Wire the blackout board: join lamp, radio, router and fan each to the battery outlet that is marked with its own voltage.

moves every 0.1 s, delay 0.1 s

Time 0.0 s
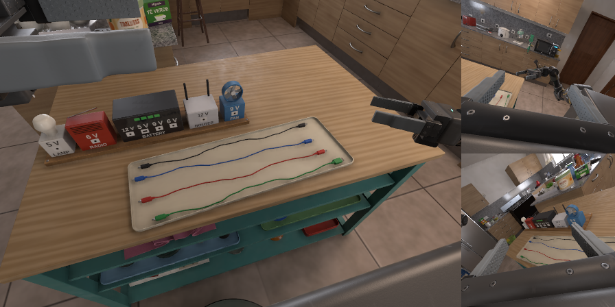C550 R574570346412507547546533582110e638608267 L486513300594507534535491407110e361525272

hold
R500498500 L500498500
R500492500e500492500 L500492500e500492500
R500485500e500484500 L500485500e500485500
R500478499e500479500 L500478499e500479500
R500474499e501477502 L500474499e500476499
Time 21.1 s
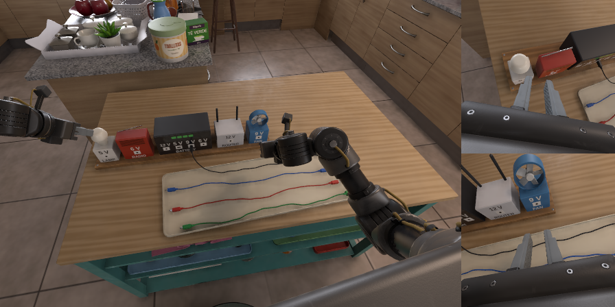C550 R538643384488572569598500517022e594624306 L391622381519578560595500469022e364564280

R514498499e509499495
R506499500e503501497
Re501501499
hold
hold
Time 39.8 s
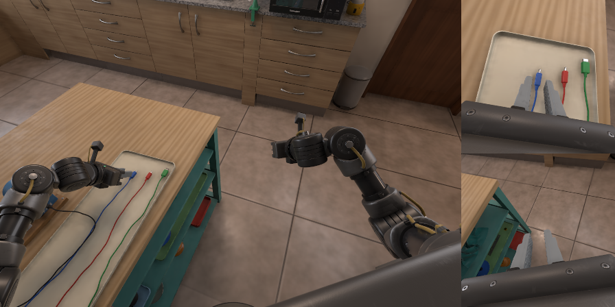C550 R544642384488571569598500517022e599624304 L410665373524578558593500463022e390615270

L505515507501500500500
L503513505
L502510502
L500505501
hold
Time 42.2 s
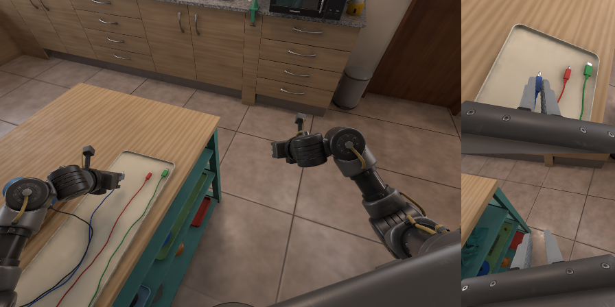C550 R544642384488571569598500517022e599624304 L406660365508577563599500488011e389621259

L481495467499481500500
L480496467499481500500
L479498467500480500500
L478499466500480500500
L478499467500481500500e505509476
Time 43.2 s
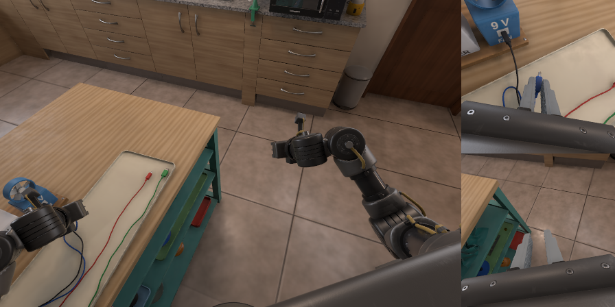C550 R544642384488571569598500517022e599624304 L383657330466578553583499555011e391630232

L472503472500481501500e496499483
L471504474500481500500e494497486
L470504477500481500500e492494489
L468505479500481500500e490493492
L467506483499482500500e488493497
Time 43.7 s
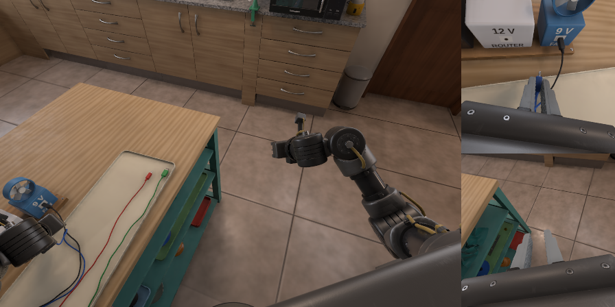C550 R544642384488571569598500517022e599624304 L368658315449578537559499581011e389630223

L468506489499484500500e487492501
L472506494500488501500e486490503
L477505497500492501500e487491504
L484503500500496500500
L492502501
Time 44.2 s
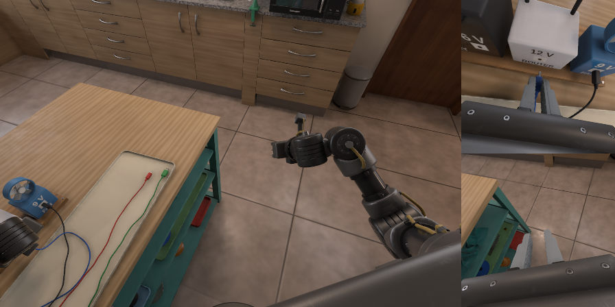C550 R545642384488571569598500517022e599624304 L352661310441577523536500593011e382625223

L497501500
L499500500500500500500
hold
hold
hold
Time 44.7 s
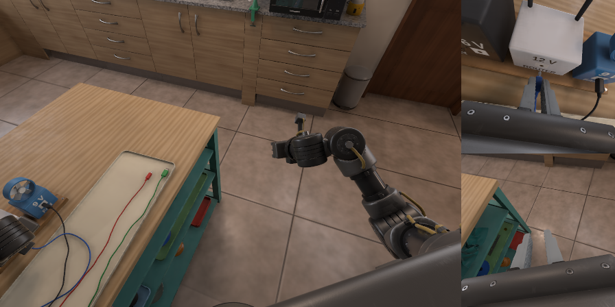C550 R545642384488571569598500517022e599624304 L350662310441578522535500594011e381625224

hold
L498500501
L496500502
L495500502
L495500502
L495499502
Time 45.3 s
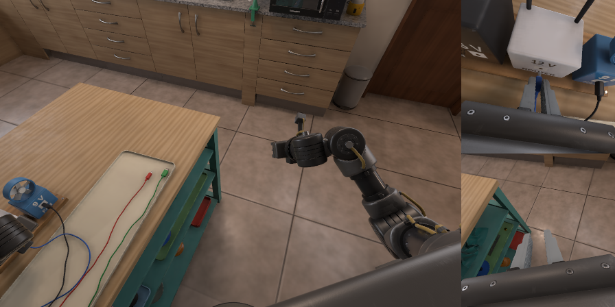C550 R545642384488571569598500517022e599624304 L348662311441578522535500594011e380624224

L495499501
L495500501
L494500502
L493500502
L492500503
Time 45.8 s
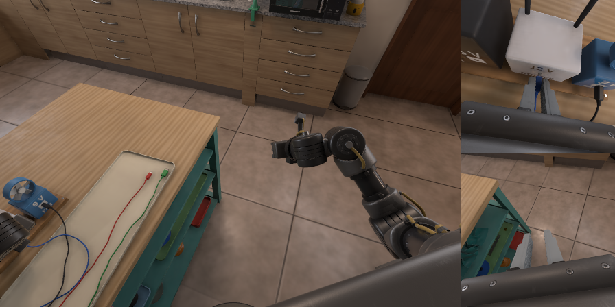C550 R544642384488571569598500517022e599624304 L346662312441578522535500594011e379623226

L491500503
L490500503
L491501503
L499501500500500500500
hold
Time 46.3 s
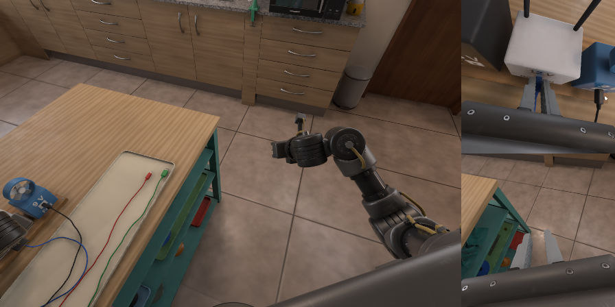C550 R544642384488571569598500517022e598624304 L344662312442578522535500594011e379623227

L499501501500500501500
hold
hold
hold
L500500500
hold
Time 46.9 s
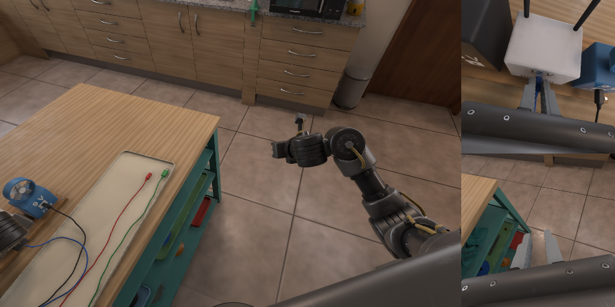C550 R544642384488571569598500517022e599624304 L345662312441578522535500594011e378623226

L501500500
hold
hold
L501500500500500500511
hold
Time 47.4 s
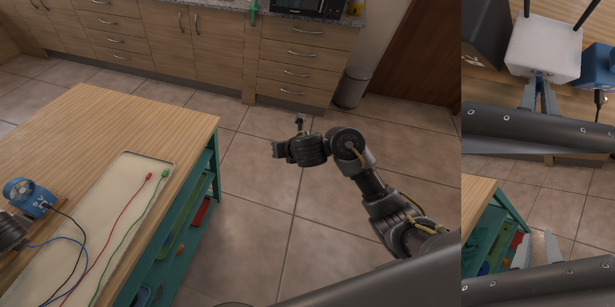C550 R545642384488571569598500517022e599624304 L345662312441578522535500594011e379623226

hold
hold
hold
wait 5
L499500499
hold
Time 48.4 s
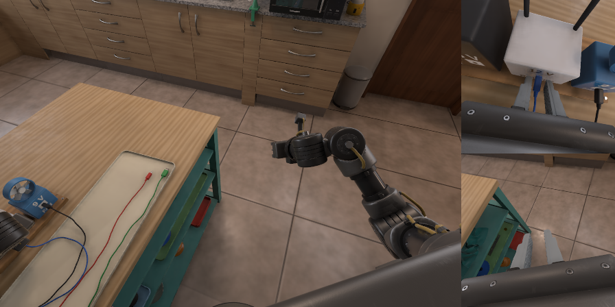C550 R544642384488571569598500517022e599624304 L345662312441578522535500594022e379623226

hold
hold
R495501498501501500500 L502498500
R489501497502503500500 L503496499
R481502495504504501500e511494501 L505493498
R476502494505504501500e524480511 L508491498
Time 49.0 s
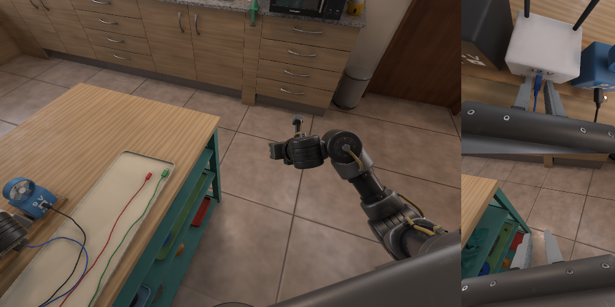C550 R542642383489570570599500515022e598624303 L345661312441578522535500594022e379623226

R475503493505503500500e526469523 L510490498500501500500
R476503494505501500500e519461535 L511489499500502501500
R476504495505499500500 L512490500500503501500
R476504496505498500500 L512490501501504500500
R472504498505494498500 L517488504501507500500
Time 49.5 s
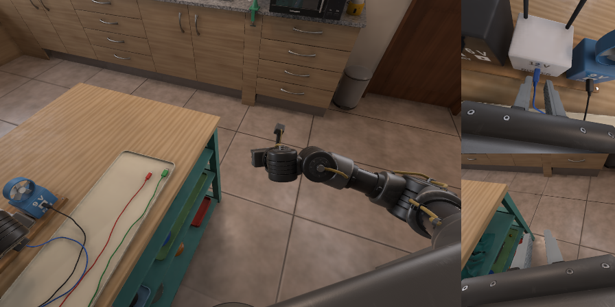C550 R529644380492564577599499512022e607608317 L351656311441577524537500593022e387628226

R464504500505488496500e477463539 L525487508501511501500
R460505501504484495500 L529486514501515502500
R461504503504482495500 L530487519501517502500
R464502506502481495500 L530489523502518502500
R467501507500481494500 L529491526502519501500
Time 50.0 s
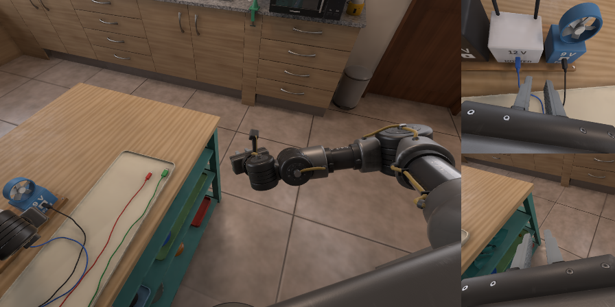C550 R510646381479557579594490532022e595590337 L364649317447576538557500582022e397634229

R471501506499481494500 L528492527502519501500
R473499505498481495500 L528492528502519501500
R478498504496481496500 L527493528502518502500
R480497501495481496500 L528493528502518502500
R484497499495482497500 L525493525501517501500
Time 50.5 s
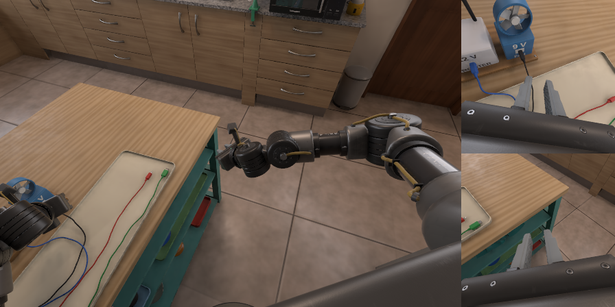C550 R495646384459562567576483563022e590586340 L379645331461573556582499558022e402636236

R486497496494482497500 L523493522501515500500
R490497494493482497500 L519495517501512501500
R492496491493482497500 L512496511501508501500
R492497488493481497500 L505498505501504500500
R494497487493481497500 L502499502
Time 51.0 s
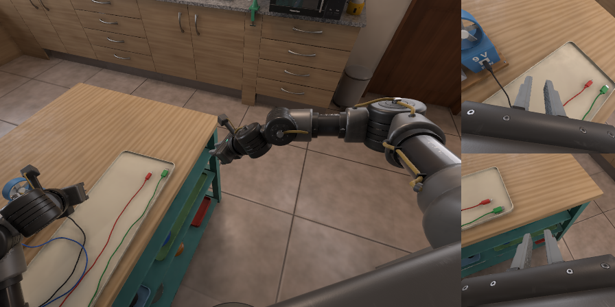C550 R488644382444571543550487585022e588579344 L389642341474571566593500536022e409636245

R496497486494481498500 L501500500
R498497485494482498500
R499497485494483498500
R499498485495485499500
R499498488496488499500
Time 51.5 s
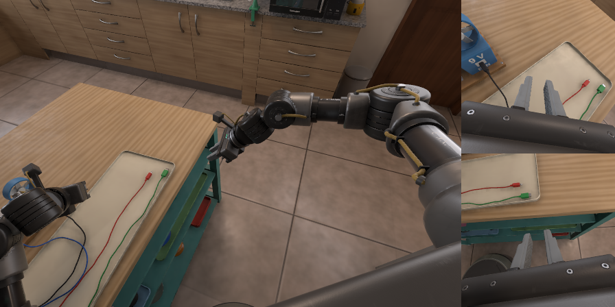C550 R486643374438577515519496598022e586573346 L390642342475571566594500535022e409636246

R500499492498492499500
R500499496499495499500
hold
hold
hold
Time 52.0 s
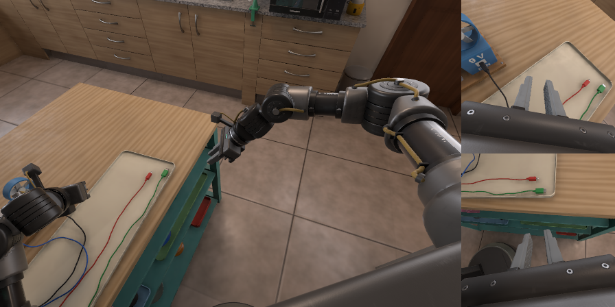C550 R486642371437578503505500600022e585571347 L390642342475571566594500535022e409636246

B500500502
B500500507
B500500515
B500500524
R499500499 L498500499 B500500533
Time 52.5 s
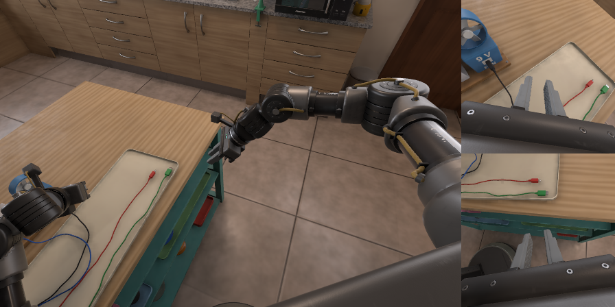C550 R485642371437578503505500600022e586571346 L390642342475571566594500535022e409636247

R498500499 B500500540
B500500547
L500500499 B500500553
B500500561
R499500500500499500500 B500500566
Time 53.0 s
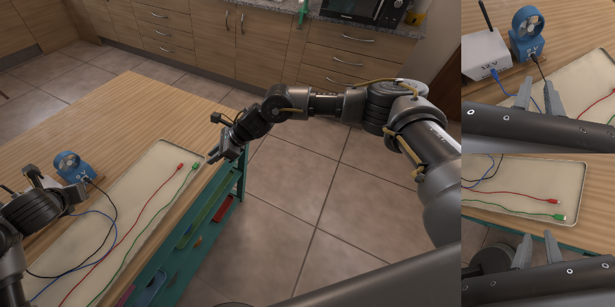C550 R485642370437578503505500600022e587571345 L390642342475571566594500535022e410636248

B500500570
L499500499 B500500574
R500499499 B500500578
B500500581
B500500582
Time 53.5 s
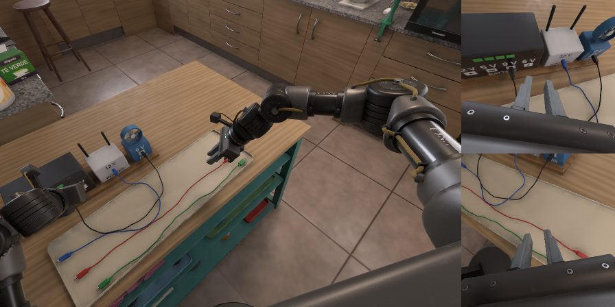C550 R485642370437578503504500600022e588571345 L390642341475571566594500535022e410636249

B500500583
B500500585
B500500584
B500500582
B500500581
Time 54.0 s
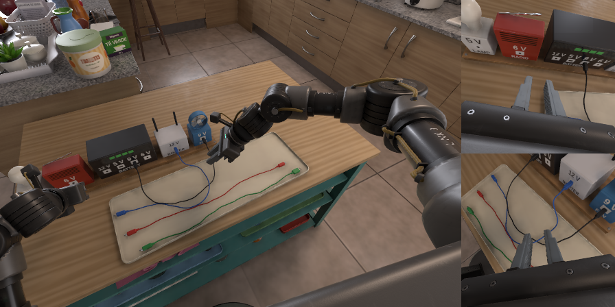C550 R485642370437578503504500600022e588571345 L390642341475571566594500535022e411636249

B500500578
B500500573
B500500568
B500500563
B500500557
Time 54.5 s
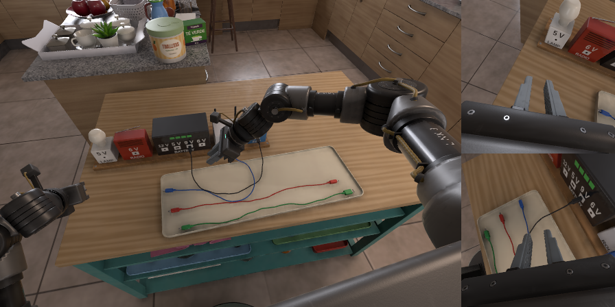C550 R485642370437578503504500600022e588571345 L390642341475571566594500535022e410636248

B500500551
R501500500 L501500501 B500500544
B500500537
B500500530
R501500500 B500500521
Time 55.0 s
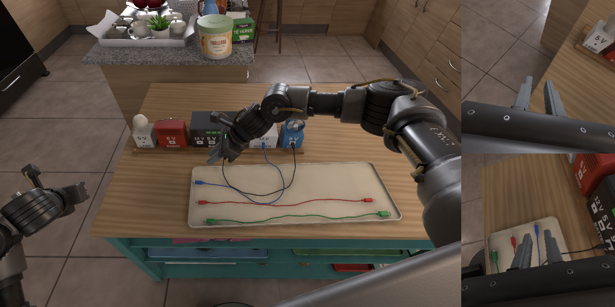C550 R485642371437578503504500600022e586571346 L390642342475571566594500535022e409636247

L501499500 B500500512
R502500500 L502499501
hold
hold
hold
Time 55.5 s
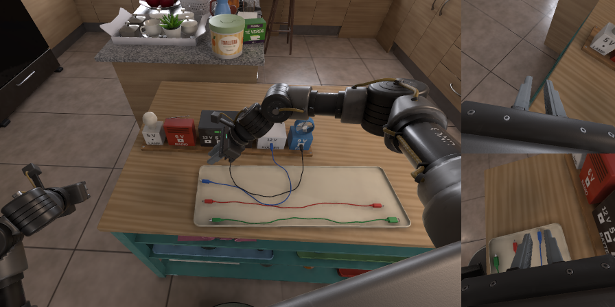C550 R486642371437578503504500600022e585571347 L390642342475571566594500535022e409636246

R500499500500501500500
hold
R500500500
hold
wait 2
R500504499
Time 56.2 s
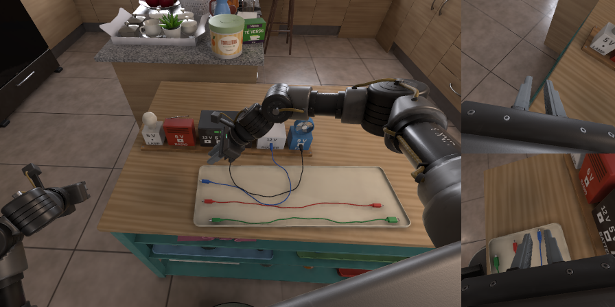C550 R486642371437578503505500600022e585571347 L390642342475571566594500535022e409636246

R499509499500501500500
R499516499500502500500
R498523498500503500500
R497530497500504500500
R497531498500505500500
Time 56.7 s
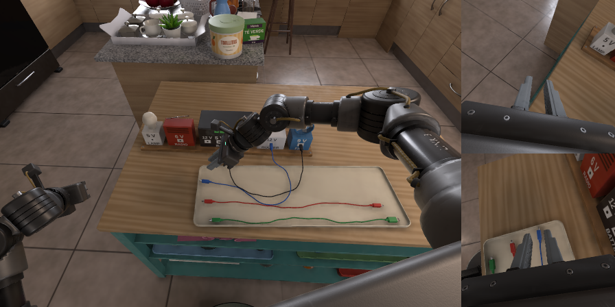C550 R485650370438578505508500600022e584575346 L390642342475571566594500535022e409636246

R498529498500504500500
R499523499501503500500
R500515498
R500509499500501500500
hold
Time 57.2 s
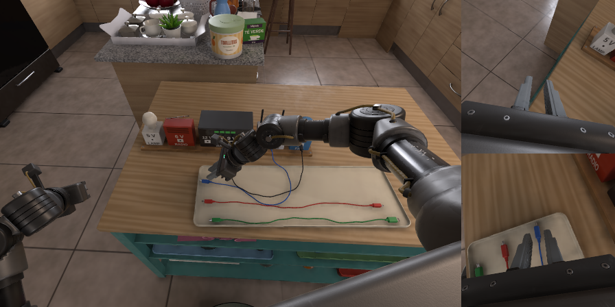C550 R484663369438578509513500599022e581584344 L390642342475571566594500535022e409636246

R500501500
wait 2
R498503500
R495506499
R491511499500500501500
R489514499
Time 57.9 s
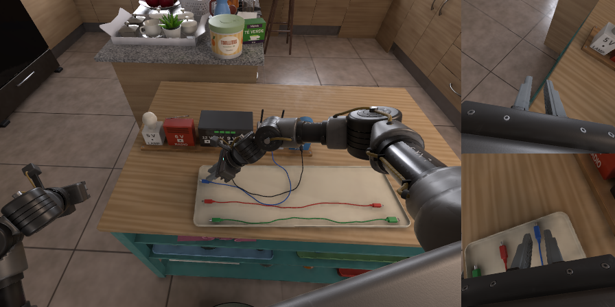C550 R483665369438578509514500599022e580585343 L390642342475571566594500535022e409636246

R492515499500499500500
R494513499
R497510500
R499506500
hold
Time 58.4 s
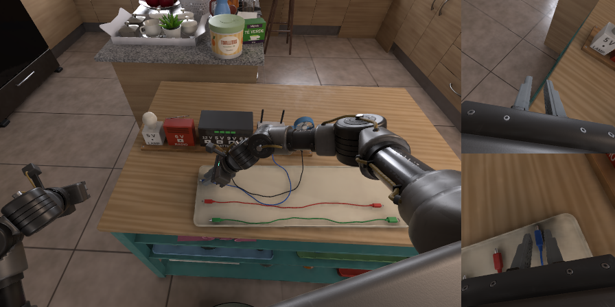C550 R479672369438578508513500599022e575590342 L390642342475571566594500535022e409636246

hold
R500500500500500500478
hold
hold
hold
hold
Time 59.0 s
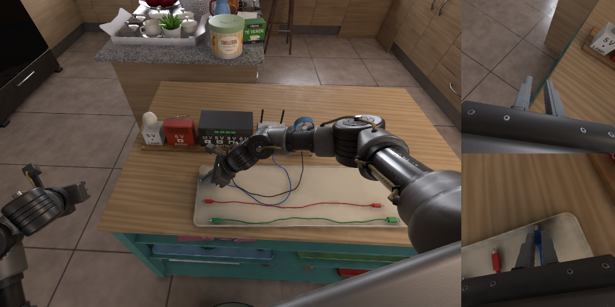C550 R479672369437578508513500599011e575590342 L390642342475571566594500535022e409636246

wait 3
R500498500
R500495500500501500500
R500490501500503500500
R500487502500506500500
R501485504500510500500
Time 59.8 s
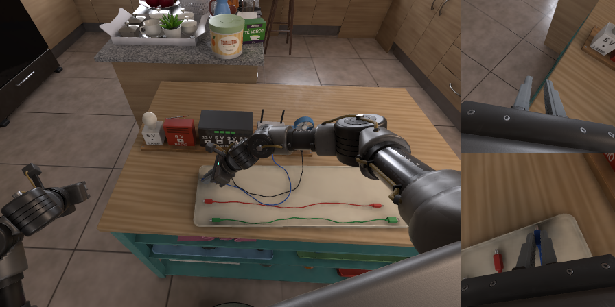C550 R479670369438578509515500599011e575589342 L390642342475571566594500535022e409636246

R501485505500513500500
R500487508500516500500
R499490509500518500500
R499492511500519500500
R500493512500519500500
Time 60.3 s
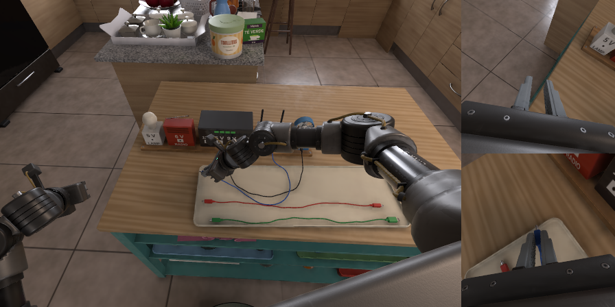C550 R479663372442578525540500592011e578589342 L390642342475571566594500535022e409636246

R500494512500519500500
R500495513501519500500
R500496513501519500500
R500496513500519500500
R501497514500519500500
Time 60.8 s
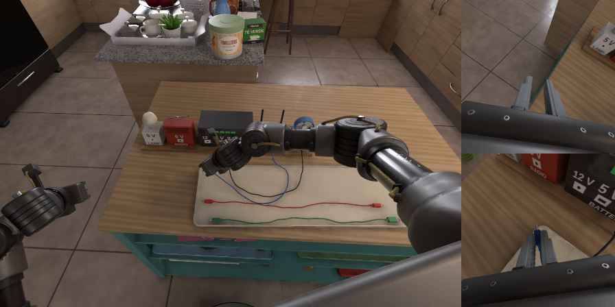C550 R479660379454577543569500573011e574591342 L390642342475571566594500535022e409636246

R501498514500519499500
R500499513500519499500
R499499513500519500500
R500499514500519500500
R501500514500519500500
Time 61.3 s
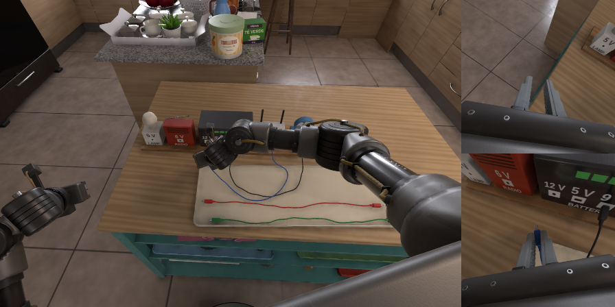C550 R479659386472578556589500545011e564593341 L390642342475571566594500535022e409636246

R501501514501519499500
R501502514501519499500
R500503515500518500500
R500504515500517500500
R500504515500514500500
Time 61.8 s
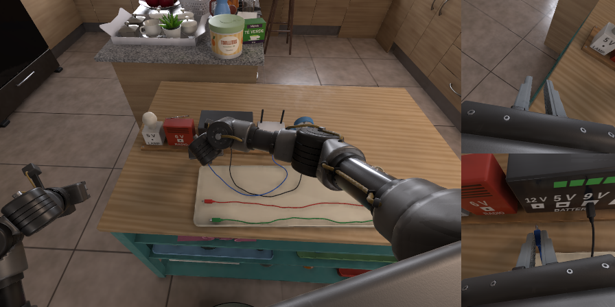C550 R480660394493578562599500511011e550596338 L390642342475571566594500535022e409636246

R501504514501510500500
R501503510501506500500
R500502506
R500501503
hold
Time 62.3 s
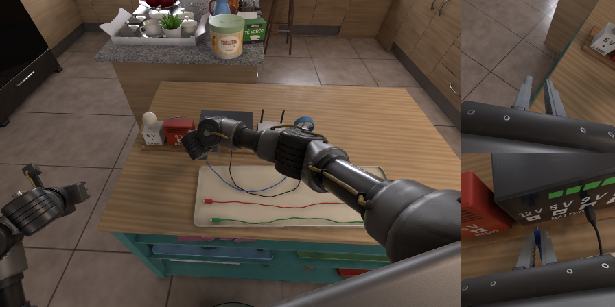C550 R480662401503577563600500495011e541595337 L390642342475571566594500535022e409636246

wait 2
R500500501
R499500502
R499499503
R499499503499500500500
R499500504
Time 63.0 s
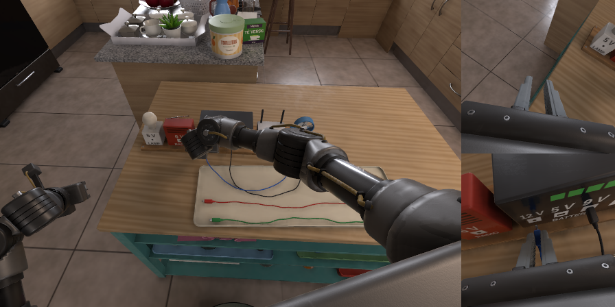C550 R480662402503577563600500495011e541595337 L390642342475571566594500535022e409636246

R499500505
R500499505
R501499505
R501500506
R501500506
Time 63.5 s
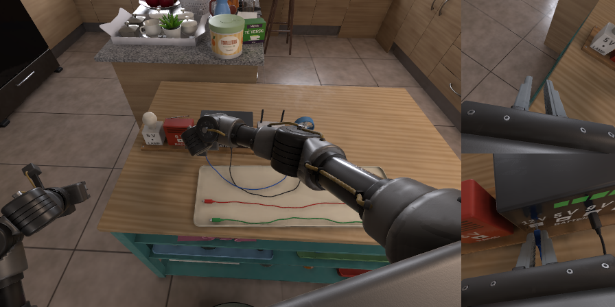C550 R480662404503578562600500495011e539593337 L390642342475571566594500535022e409636246

R501500507
R501500509
R501500510
R501500511
hold
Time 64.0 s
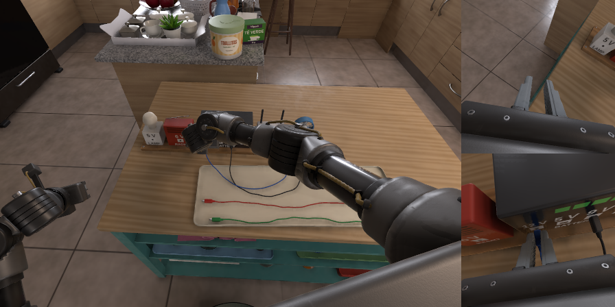C550 R480662407503579562600500495011e537592338 L390641342475570567594500535022e409636247

hold
R501500505
R501500502
R501500500
R500500498
hold
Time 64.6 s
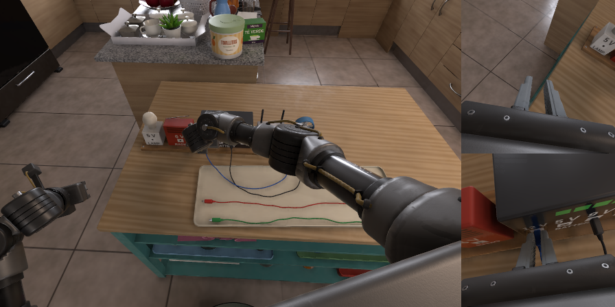C550 R480662406503578562600500495011e538592337 L390642342475571566594500535022e409636246

hold
R500500498500500500511
hold
hold
hold
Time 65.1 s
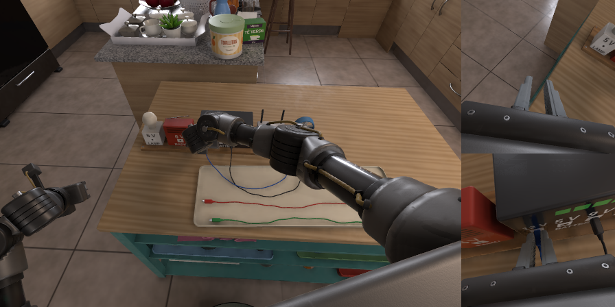C550 R480662406503578563600500495012e538592337 L390642342475571566594500535022e409636246

hold
hold
hold
R501498499
R500495497
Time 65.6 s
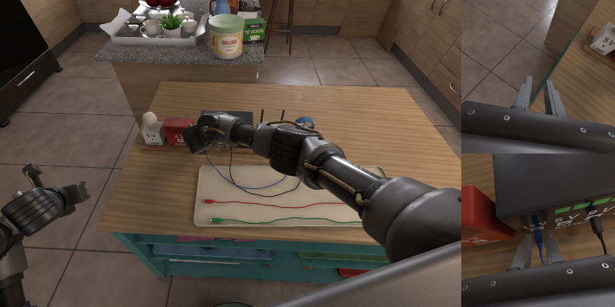C550 R480662406503578563600500495022e538593337 L390642342475571566594500535022e409636246

R500491493
R500487488500499500500
R500486484500496500500
R500486481500492500500
R502488479500488500500
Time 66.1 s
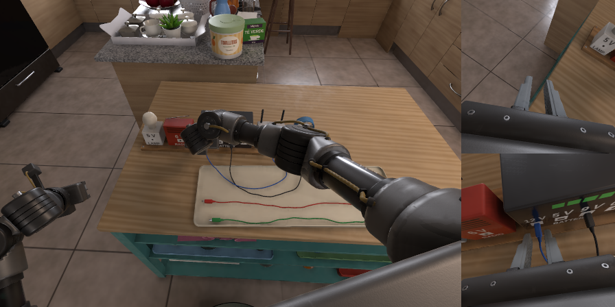C550 R480657401501578563600500498022e543593338 L390642342475571566594500535022e409636246

R502490477500485500500
R503493476500482500500
R503494477500481500500
R503496477499481500500
R503496477499481500500
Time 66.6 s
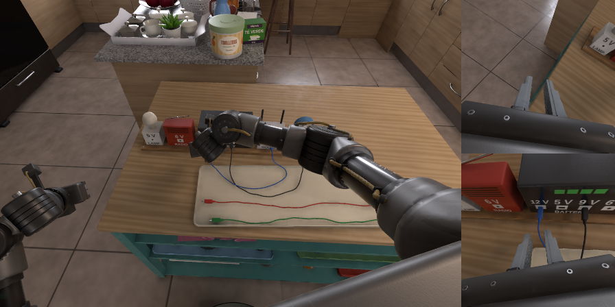C550 R481652389484577561597500525022e558595340 L390642342475571566594500535022e409636246

R504497477500481500500
R504498477500480500500
R504499477500480500500
R504500477500481500500
R504501477499481500500
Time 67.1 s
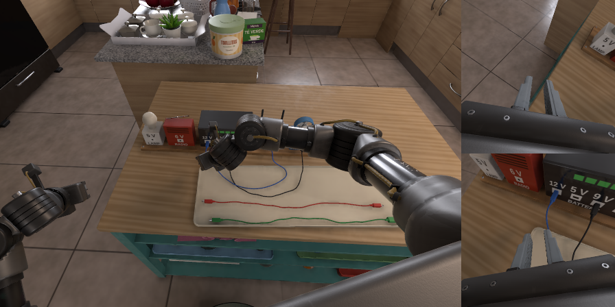C550 R483650377464577552582500558022e573593341 L390642342475571566594500535022e409636246

R504502477499481500500
R505502477500481500500
R505504477500481500500
R504505478499480501500
R504506478499481501500
